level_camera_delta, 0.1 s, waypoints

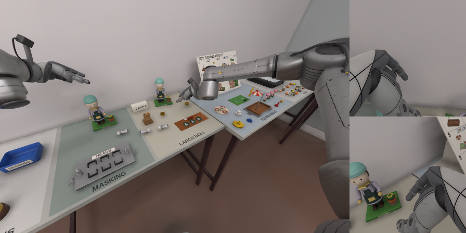R 28 369 640, -72 66 22, 30 0 95, 26, tips 14 21 134, 16 80 135, 7 47 80, -11 44 71. L -386 191 502, 61 57 55, 67 0 -74, 44, tips 12 -10 134, 16 -92 135, 7 -47 80, -11 -43 71. Base. Camera 463, 0 63 78, 100 0 0

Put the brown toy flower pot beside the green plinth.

R505494487500493502500t500500500i500500500m500501500r500500499 L500500500500500500501t500500500i500500500m500500500r499500500 B500501499
